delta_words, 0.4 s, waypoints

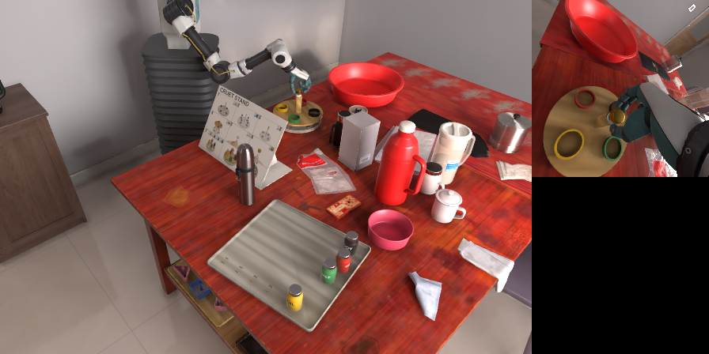R 159 954 1801, 0 100 -1, 97 0 25, 36, tips 15 22 124, 23 72 126, 7 72 125, -10 40 66, -21 39 59. Base. Camera 1124, 0 64 77, 100 0 0

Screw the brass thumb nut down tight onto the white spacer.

R right 0 tipaway 1 ccw 48 close 1t500500500i500500500m500500500r500500500l500500500 B500500500
